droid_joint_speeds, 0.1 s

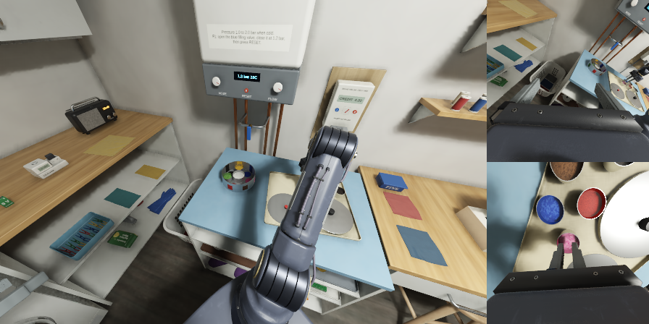R joints 63 29 -5 76 -6 57 45, 249 -675 853, 0 0 -100, -94 34 0, 15. L joints 16 -9 -13 121 55 60 91, 395 230 1088, 58 -70 -41, -61 -71 35, 110. Torso joints 466. Base. Head -41 41. Camera 34 -57 1488, 56 -49 -66, -66 -75 0

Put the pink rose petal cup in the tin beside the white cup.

[0.02, 0.06, -0.01, 0.07, 0.01, -0.14, -0.01, 0.86, 0.00, 0.00, 0.00, 0.00, 0.00, 0.00, 0.00, 0.00, 0.000, 0.000, 0.000, 0.00, 0.00, 0.00]
